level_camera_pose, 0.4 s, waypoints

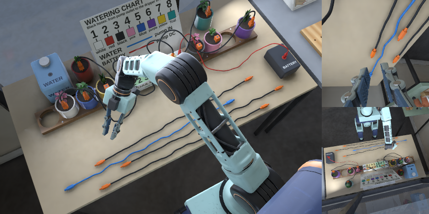R -200 1060 359, -31 78 -55, 87 -1 -50, 24. Base. Camera 1200, -1 92 40, 100 1 0
R450765340469578445587499450024 B500500500

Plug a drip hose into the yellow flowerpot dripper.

R441786323448570451569501428024
